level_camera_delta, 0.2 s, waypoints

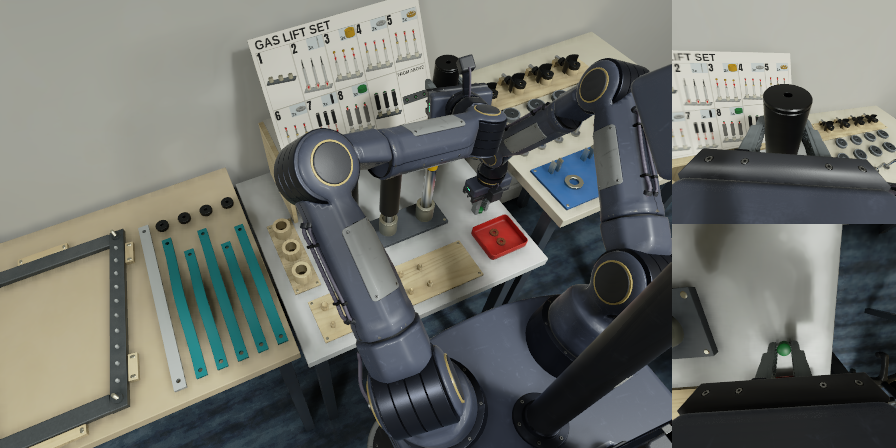R 339 1037 797, 0 100 0, 92 0 39, 19. L 185 612 788, -11 30 95, 99 0 11, 49. Base. Camera 1051, -4 81 59, 100 5 0

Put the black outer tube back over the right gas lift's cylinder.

R500500500500500500481 L501525500500500500490 B500500500
